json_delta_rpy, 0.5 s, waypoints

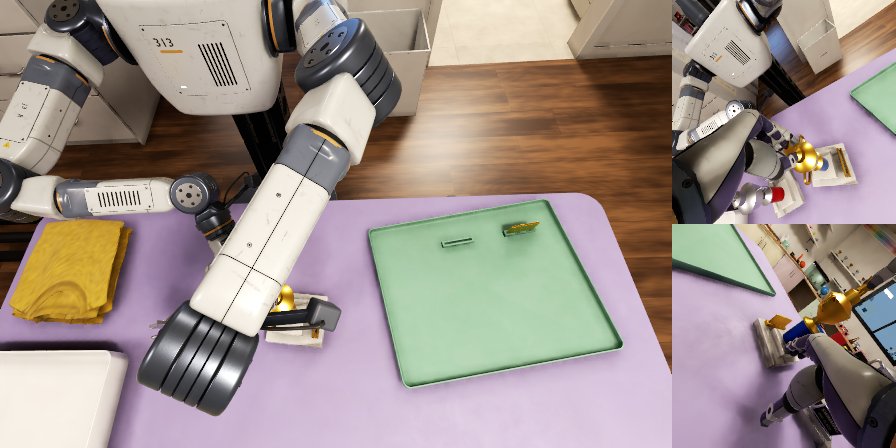R 505 97 41, 28 5 -96, 72 65 24, 96, tips 15 -12 123, 21 106 124, 4 104 126, -13 107 122, -28 104 102. L 573 158 223, 0 0 -100, 98 18 0, 3, tips 21 -35 124, 15 -62 126, 7 -44 68, -10 -41 61, -22 -40 55. Base. Camera 702 288 700, -44 -5 -89, 0 100 -6

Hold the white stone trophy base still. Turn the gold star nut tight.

{"right": {"position": {"x": -8.9, "y": -8.2, "z": 22.6}, "rotation": {"roll": -0.3, "pitch": 0.4, "yaw": 0.0}, "thumb": {"thumb_x": -0.1, "thumb_y": 0.2, "thumb_z": 0.0}, "index": {"index_x": 0.0, "index_y": -0.1, "index_z": 0.4}, "middle": {"middle_x": 1.2, "middle_y": 0.2, "middle_z": -0.1}}, "left": {"position": {"x": -0.5, "y": 1.5, "z": 25.3}, "rotation": {"roll": 0.1, "pitch": 0.1, "yaw": 16.0}, "grip": 0.35, "thumb": {"thumb_x": -7.0, "thumb_y": 22.3, "thumb_z": 0.9}, "index": {"index_x": 0.2, "index_y": -17.9, "index_z": -0.3}, "middle": {"middle_x": 0.0, "middle_y": 1.1, "middle_z": 5.3}, "ring": {"ring_x": 0.0, "ring_y": 0.0, "ring_z": 3.9}, "little": {"little_x": 0.1, "little_y": 0.0, "little_z": 4.2}}}
